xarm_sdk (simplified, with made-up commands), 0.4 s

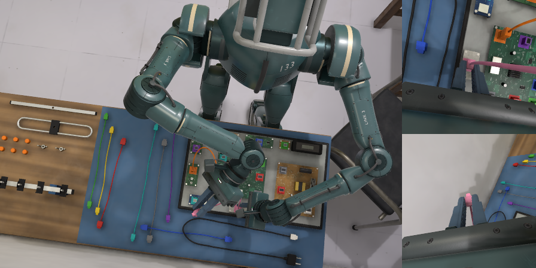R 539 -120 325, 72 -52 -46, -69 -58 -43, 13. L 511 16 54, 0 -44 -90, -100 1 0, 12. Base. Camera 565 -121 1420, -21 -2 -98, -15 99 1
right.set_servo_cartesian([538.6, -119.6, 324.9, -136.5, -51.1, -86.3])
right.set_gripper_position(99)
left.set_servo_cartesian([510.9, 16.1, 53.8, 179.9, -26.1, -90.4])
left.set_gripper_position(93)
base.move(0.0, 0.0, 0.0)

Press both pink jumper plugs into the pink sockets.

right.set_servo_cartesian([538.8, -119.5, 324.5, -136.5, -51.1, -86.3])
right.set_gripper_position(0)
left.set_servo_cartesian([511.6, 17.0, 55.4, 179.8, -19.1, -90.4])
left.set_gripper_position(81)
base.move(-0.1, 0.0, 0.0)
